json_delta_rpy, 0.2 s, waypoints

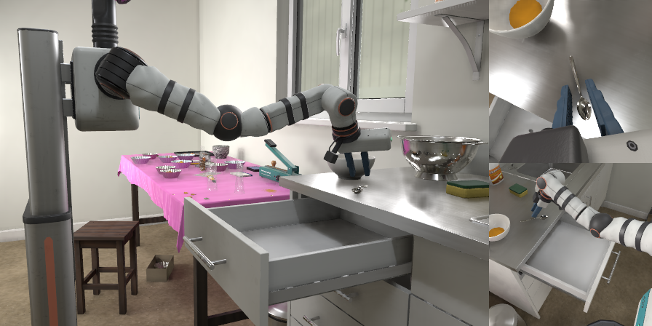R 637 -306 195, 47 25 -85, 62 -78 11, 26. Camera -61 -1134 359, 41 90 -14, 91 -41 0

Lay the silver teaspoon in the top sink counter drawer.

{"arm": {"position": {"x": 11.7, "y": 5.2, "z": -16.2}, "rotation": {"roll": 0.4, "pitch": -0.7, "yaw": 0.0}}}
